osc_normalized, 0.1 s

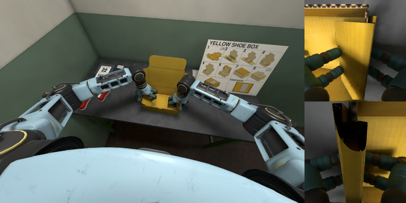R 451 -99 -5, 0 -1 -100, 1 100 -1, 4, tips 19 -10 105, 19 10 105, -19 10 105, -19 -10 103. L 451 96 31, 0 -19 -98, 1 98 -19, 40, tips 19 28 112, 19 -28 112, -19 -28 112, -19 28 112. Base. Camera 116 11 588, 50 8 -86, 16 -99 0

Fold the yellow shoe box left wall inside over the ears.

[0.000, 0.000, 0.000, 0.000, 0.000, 0.000, 1.00, 0.000, 0.000, 0.000, 0.000, 0.000, 0.000, 0.000, 0.000, 0.000, 0.000, 0.000, 0.000, 0.002, 0.025, -0.035, 0.061, -0.002, 0.000, 0.28, 0.000, 0.000, 0.000, 0.000, 0.000, 0.000, 0.000, 0.000, 0.000, 0.000, -0.011, -0.010, 0.000, 0.000, 0.000]
